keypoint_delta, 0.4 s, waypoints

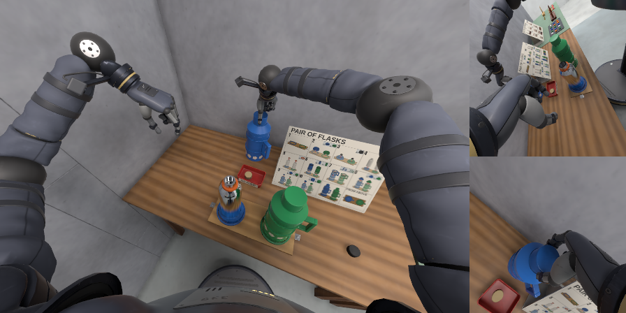R 116 414 590, -2 99 -10, 24 10 96, 55, tips 15 12 125, 24 82 125, 5 81 126, -10 40 59, -21 40 53. L -203 305 367, 0 100 0, -99 0 11, 26, tips 15 -18 124, 15 -76 125, 7 -43 74, -10 -41 66, -21 -39 60. Base. Camera 1482, 0 76 66, 100 0 0

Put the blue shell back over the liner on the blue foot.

R444427459521501511489499486t504544487i498475495m500477493r500501499l500501498 L500500499495500501504500500t500500500i500500500m500500500r500500500l500500500 B500500500
